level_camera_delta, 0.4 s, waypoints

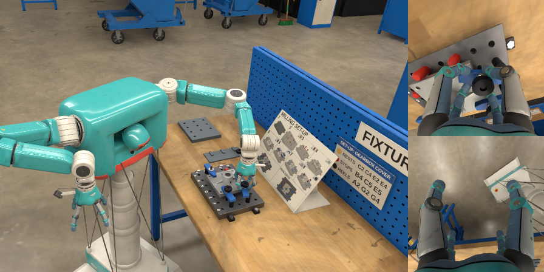R -332 913 922, -1 100 1, 49 0 87, 126, tips 0 -73 123, 72 0 123, 0 72 123, -72 0 123. L 234 1000 1225, 1 100 -3, 75 -2 -66, 32, tips 0 24 123, 22 0 122, 0 -21 122, -23 0 123. Base. Camera 1079, 3 53 85, 100 -6 0

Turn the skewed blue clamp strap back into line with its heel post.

R500500500t500500500i500500500m500500500r500500500 L498499500499476500485t500483492i477500488m500524487r525500487 B500500500
